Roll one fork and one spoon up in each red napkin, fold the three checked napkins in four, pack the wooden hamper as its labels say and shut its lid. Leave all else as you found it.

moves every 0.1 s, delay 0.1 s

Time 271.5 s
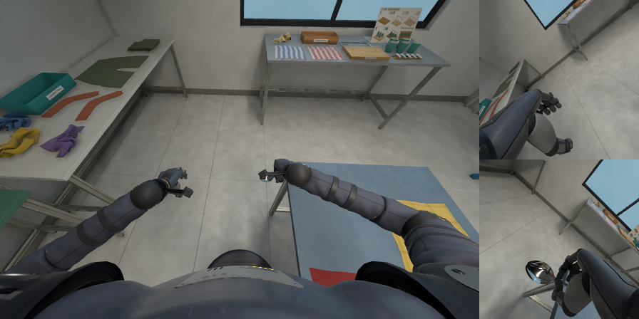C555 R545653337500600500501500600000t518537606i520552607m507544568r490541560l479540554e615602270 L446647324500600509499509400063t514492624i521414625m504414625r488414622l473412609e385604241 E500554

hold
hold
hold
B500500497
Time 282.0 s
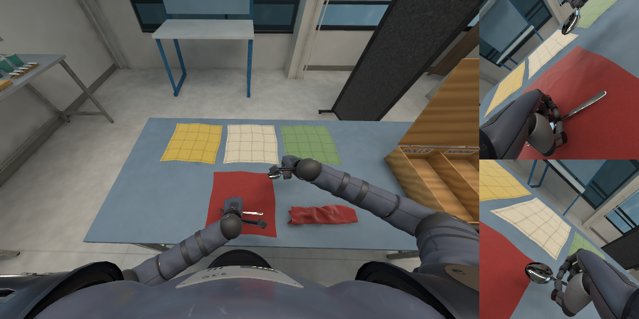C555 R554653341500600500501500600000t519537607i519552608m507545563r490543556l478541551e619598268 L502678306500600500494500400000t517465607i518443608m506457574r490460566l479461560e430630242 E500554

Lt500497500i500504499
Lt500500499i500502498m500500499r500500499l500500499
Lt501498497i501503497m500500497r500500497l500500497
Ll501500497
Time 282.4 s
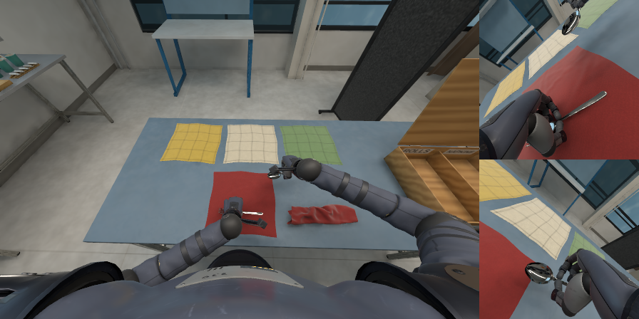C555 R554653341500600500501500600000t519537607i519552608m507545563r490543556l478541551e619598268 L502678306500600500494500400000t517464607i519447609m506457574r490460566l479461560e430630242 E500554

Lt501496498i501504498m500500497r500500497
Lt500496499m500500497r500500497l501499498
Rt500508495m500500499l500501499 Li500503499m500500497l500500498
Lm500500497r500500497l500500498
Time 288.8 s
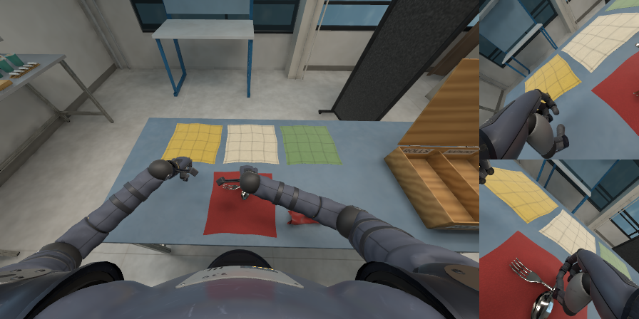C555 R508665337500600500501500600000t517540605i519550607m507545562r490543556l478542551e584617279 L445660346500600500491500400010t517471606i518435608m506456574r490460566l478461560e395611256 E500554

R490502499
hold
R501500500
R500499500 L500500500
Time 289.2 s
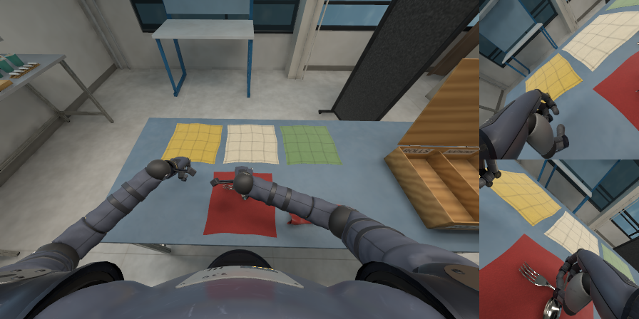C555 R505666337500600500501500600000t517540605i519550607m507545563r490543556l478542551e579618279 L444660346500600500491500400010t517471606i518435608m506456574r490460566l478461560e394610256 E500554

R502499500
R510497501t501503499i500497498m500499503r500499502l500499501
R521495501t501499501i500504500m500497505r500498506l501498505
R531493502t501495501i499508500m500500507l501497506 L501499500
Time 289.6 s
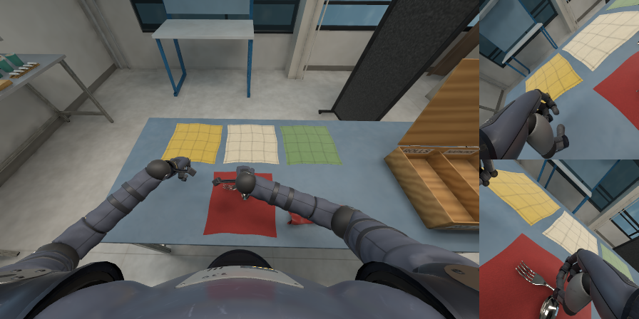C555 R506665337500600500501500600000t517540605i519550607m507545563r490543557l478542551e581618279 L444660346500600500491500400010t517471606i518435608m506456574r490460566l478461560e395610256 E500554

R536492502m500500505l501498506e532489496
R538491502t500494501i499507500r500500502e535487496
R538491503t500495501m500500502r500500502
R537492503t500495501i499505500m500500502r500500502l500500502
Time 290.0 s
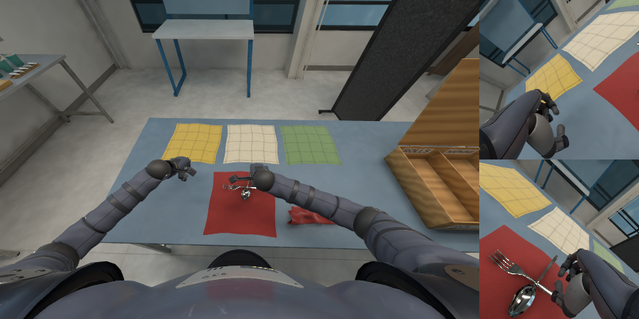C555 R523661338500600500501500600002t518534606i518560607m507544570r490541563l479539558e594613277 L444660346500600500491500400010t517471606i518435608m506456574r490460566l478461560e394610256 E500554

R535492502t500495500i499504500m500500502r500500502
R531492502t500497500m499500502
R524494501m499500502r500499501
R513497501m500500502r500499501
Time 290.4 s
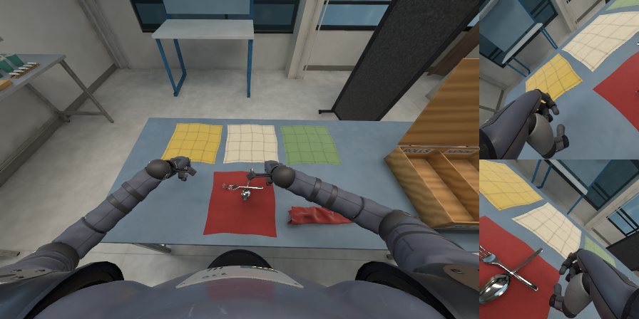C555 R537658339500600500501500600010t518529606i518564608m506544573r490541565l479539560e606608273 L444660346500600500491500400010t517471606i518435608m506456574r490460566l478461560e394610256 E500554

hold
hold
hold
R499500500500497500500
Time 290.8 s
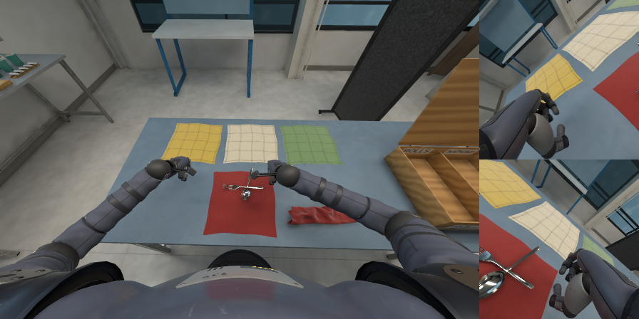C555 R539657339500600500501500600010t518529606i518565608m506544574r490540566l479539560e609607272 L444660346500600500491500400010t517471606i518435608m506456574r490460566l478461560e394610256 E500554

R499500499500493500500
R498500499500491500500
R496500500500490500500
R496500499500490500500e506492504
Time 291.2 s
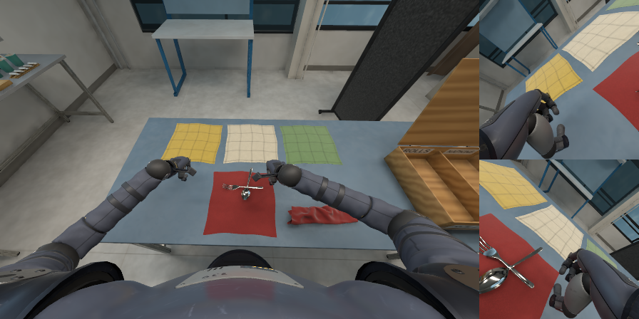C555 R538657339500600500491500600010t518529606i518565608m506544574r490540566l479539560e610605272 L444660346500600500491500400010t517471606i518435608m506456574r490460566l478461560e394610256 E500554

R496500499500489500500
R495500500500488500500
R494501500500487500500
R494500500500486500500
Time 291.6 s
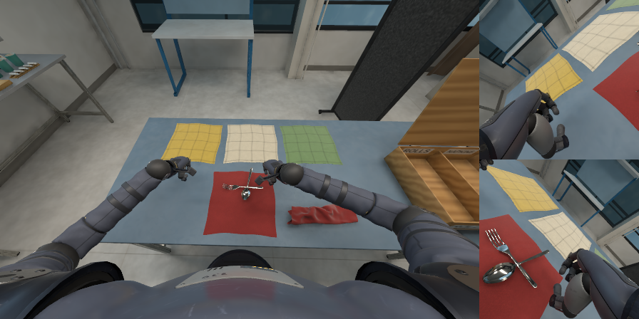C555 R536658339500600500474500596010t518529606i518565608m506544574r490540566l479539560e612602273 L444660346500600500491500400010t517471606i518435608m506456574r490460566l478461560e394610256 E500554

R494501499500485500500
R493501499500485501500
R492501500500485501500t500501500
R492502500500485500500i500499500
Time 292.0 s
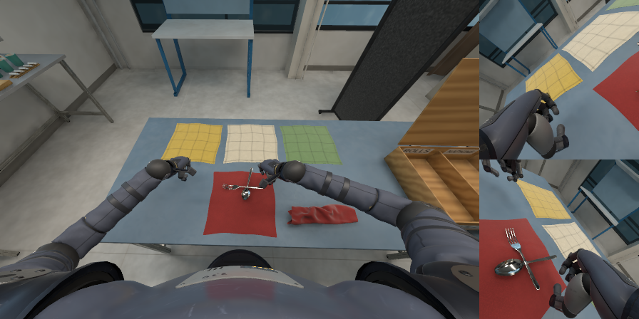C555 R533658338500600500456500590010t518529606i518565608m506544574r490540566l479539560e613600275 L444660346500600500491500400010t517471606i518435608m506456574r490460566l478461560e394610256 E500554

R491502500500485500500
R490502499500484500500
R490502500500484501500
R490502500500484501500
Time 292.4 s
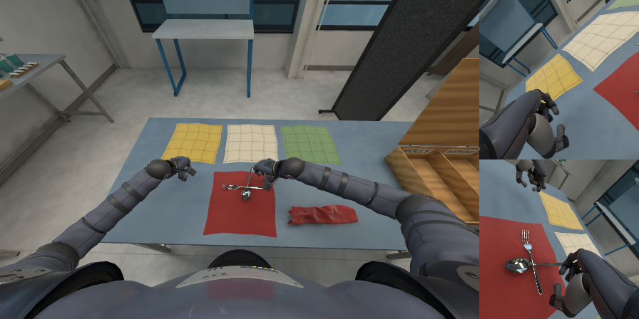C555 R529659338500600500434500575009t518530606i518564608m506544574r490540566l479539560e613597279 L444660346500600500491500400010t517471606i518435608m506456574r490460566l478461560e394610256 E500554

R490503500500484500500
R489503500500485500500
R490503500500485500500e494491514
R490503499500485500500
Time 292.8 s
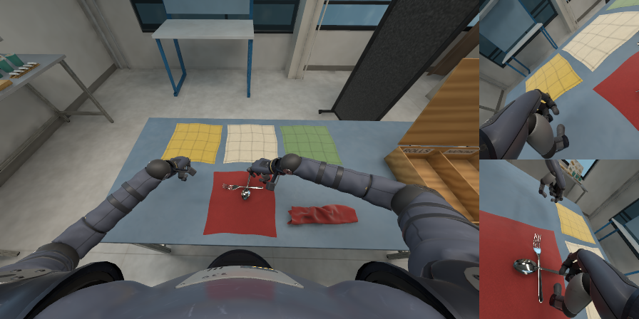C555 R524660338500600500418500558009t518530606i518564608m506544574r490540566l479539560e611594284 L444660346500600500491500400010t517471606i518435608m506456574r490460566l478461560e394610256 E500554

R490503500500485500500
R490505499499486500500
R490504500500487500500
R491504500500488500500
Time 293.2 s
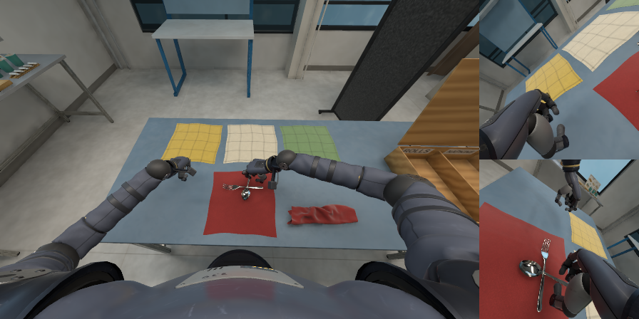C555 R520662338500600500408500539009t518530606i518564608m506544574r490540566l479539560e608591290 L444660346500600500491500400010t517471606i518435608m506456574r490460566l478461560e394610256 E500554

R491505500500489500500
R492508499500491500500
R492511500500494500500
R493517500
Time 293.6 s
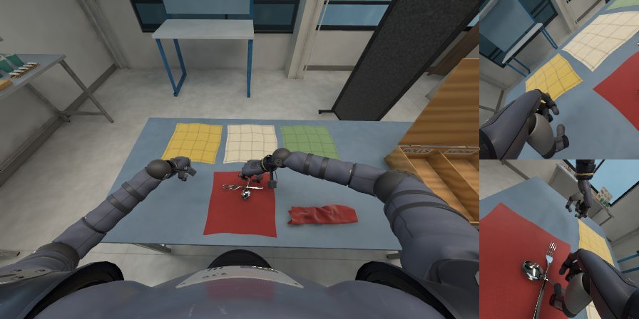C555 R517664338500600500403500525009t518530606i518564608m506544574r490540566l479539560e603592293 L444660346500600500491500400010t517471606i518435608m506456574r490460566l478461560e394610256 E500554

R493520500
R497514499
hold
R501500500
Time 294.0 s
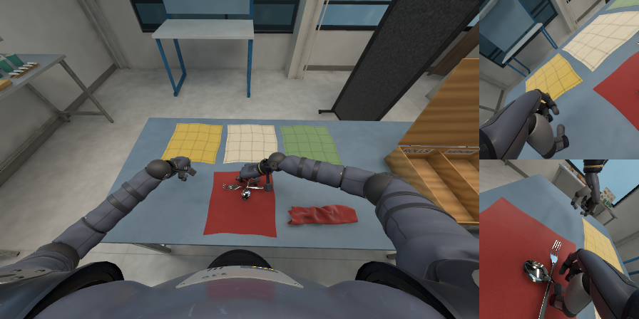C555 R514671338500600500403500523009t518530606i518564608m506544574r490540566l479539560e599595293 L444660346500600500491500400010t517471606i518435608m506456574r490460566l478461560e394610256 E500554

R500500500
R500501500
R500505500
R500510500
R500512500
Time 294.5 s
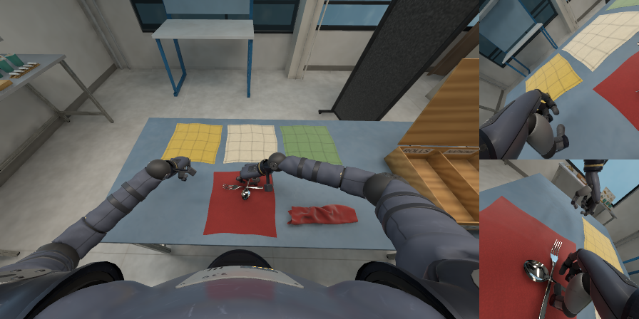C555 R514672338500600500403500523009t518530606i518564608m506544574r490540566l479539560e599596293 L444660346500600500491500400010t517471606i518435608m506456574r490460566l478461560e394610256 E500554

R500511500
R500506500
R500502500
hold
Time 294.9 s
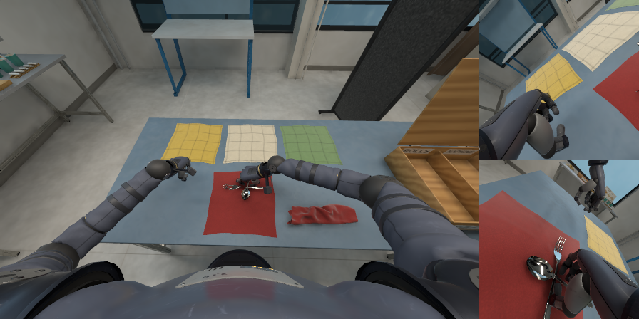C555 R514677338500600500403500523009t518530606i518564608m506544574r490540566l479539560e597598292 L444660346500600500491500400010t517471606i518435608m506456574r490460566l478461560e394610256 E500554

hold
Rt500504500i501495500
R500500500
Ri501495500
Rt500502500i500495500
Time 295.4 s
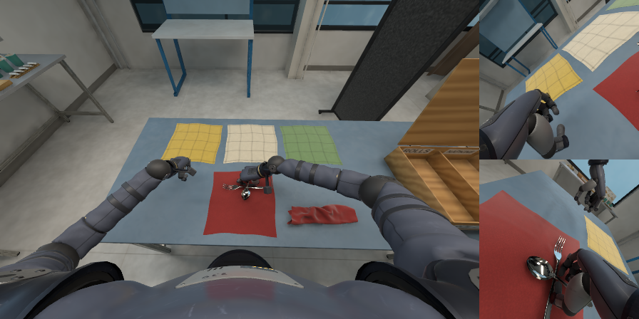C555 R514677338500600500403500523003t518533607i519560608m506544574r490540566l479539560e597598292 L444660346500600500491500400010t517471606i518435608m506456574r490460566l478461560e394610256 E500554

Rt500502500i500495500
Rt500502500i500495500
Rt500503500i501495500
Rt500499500i500499500
